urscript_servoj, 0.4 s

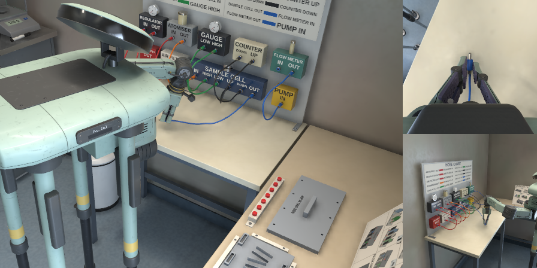R joints -88 105 82 120 -98 -101 -168, 570 242 52, -9 24 -97, 69 71 11, 11. Torso joints 616. Base. Camera -461 -924 984, 62 57 -54, 71 -70 8
servoj([-1.5440, 1.8337, 1.4292, 2.0888, -1.7082, -1.7708, -2.9318])
rq_move(231)
set_torso([0.616])
set_base([0.000, 0.000, 0.0000])

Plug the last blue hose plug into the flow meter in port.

servoj([-1.4899, 1.8791, 1.3320, 2.1251, -1.7210, -1.7648, -2.7945])
rq_move(255)
